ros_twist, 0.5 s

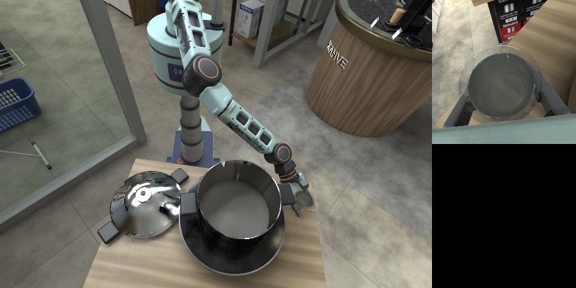R 725 475 29, 65 49 -58, 61 -79 1, 62. Camera 1029 105 815, -60 5 -80, 1 100 5

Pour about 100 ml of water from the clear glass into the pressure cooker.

twist: {linear: {x: -0.001, y: 0.000, z: 0.067}, angular: {x: 0.00, y: 0.00, z: 0.00}}
gripper: {position: 0.053}
